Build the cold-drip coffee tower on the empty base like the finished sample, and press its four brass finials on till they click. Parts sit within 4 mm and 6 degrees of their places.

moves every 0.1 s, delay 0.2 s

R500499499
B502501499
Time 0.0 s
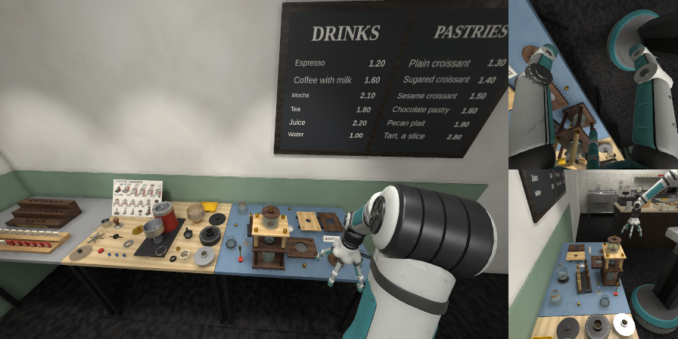C528 R593676360500600500401500486158t500410647i585472647m553573647r447573647l415472647e559545293 E492528

B507502498
B514504496
B520506494
B527508492
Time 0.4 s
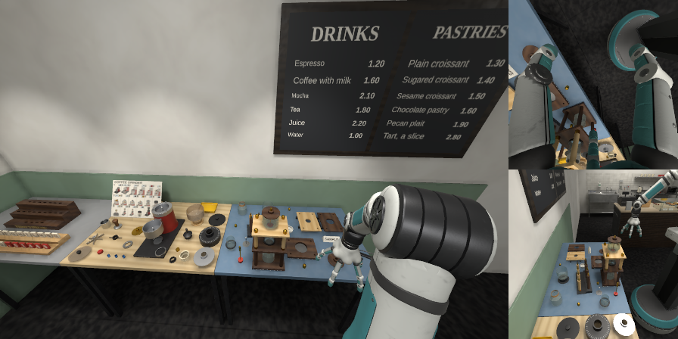C528 R592676361500600500401500486158t500410647i585472647m553573647r447573647l415472647e559545293 E492528

B533509490
B538510488
B543511486
B547513485
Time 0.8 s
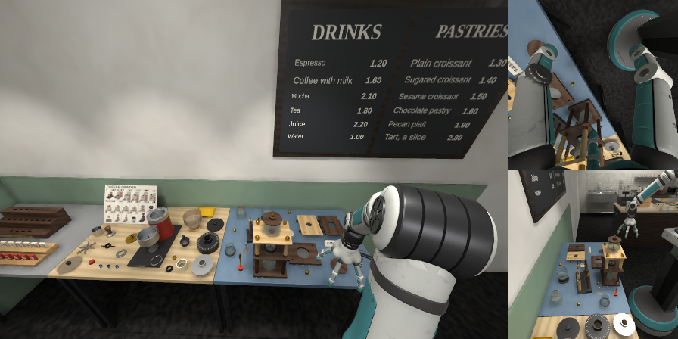C528 R592676361500600500401500486158t500410647i585472647m553573647r447573647l415472647e559545292 E492528

B549514485
B551514484
B553514483
B554515483
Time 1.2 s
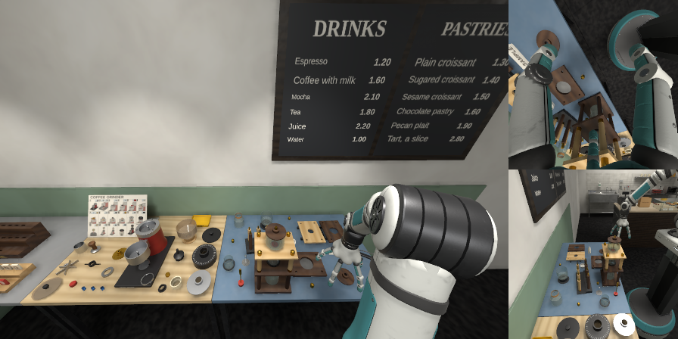C528 R592676360500600500401500486158t500410647i585472647m553573647r447573647l415472647e560545290 E492528

B553515484
B552514484
B549513485
B546513486
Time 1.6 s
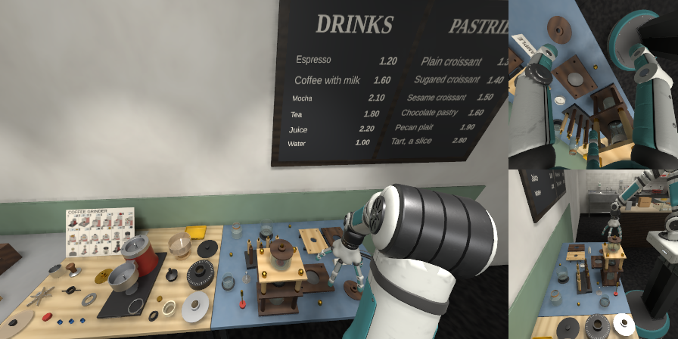C528 R593676360500600500401500486158t500410647i585472647m553573647r447573647l415472647e560545290 E492528

B542512487
B538510488
B533509489
B527508491
